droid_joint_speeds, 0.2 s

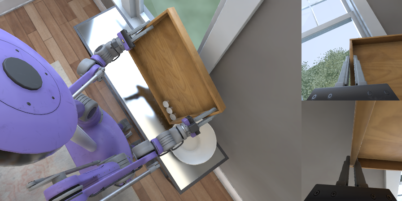R joints 4 -27 118 -5 -12 26, 429 -207 1158, 99 -6 9, 2 94 35, 11. L joints 26 -32 108 134 46 33, 389 233 1267, 91 -16 38, -2 -94 -35, 11. Torso joints 297. Camera 92 -206 1960, 17 23 -96, 83 -55 2

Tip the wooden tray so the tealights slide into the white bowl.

[0.45, -0.10, -0.17, -0.36, -0.38, 0.56, 1.00, -0.62, 0.05, -0.29, 0.53, 0.06, -0.74, 1.00, 0.000]
